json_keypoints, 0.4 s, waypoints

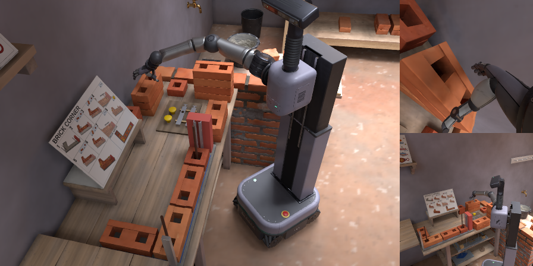R 475 -648 177, -15 -15 -98, 71 -70 0, 81, tips 13 -28 91, 18 107 92, 4 108 93, -10 108 90. Base. Camera 937 867 1344, -31 -62 -72, -86 51 -7
{"arm": {"points": [492.2, -629.5, 294.6, 439.0, -612.3, 177.1, 510.5, -683.1, 177.4], "thumb": [13.1, -28.3, 91.3], "index": [17.7, 106.8, 92.4], "middle": [3.5, 107.5, 93.3], "ring": [-10.0, 107.9, 90.2]}, "base": [0.0, 0.0, 0.000]}

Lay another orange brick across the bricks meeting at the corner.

{"arm": {"points": [494.1, -629.8, 260.6, 440.1, -611.5, 143.7, 510.8, -683.1, 143.1], "thumb": [13.0, -28.3, 91.3], "index": [17.7, 106.9, 92.7], "middle": [3.6, 107.7, 93.2], "ring": [-9.9, 108.0, 90.1]}}
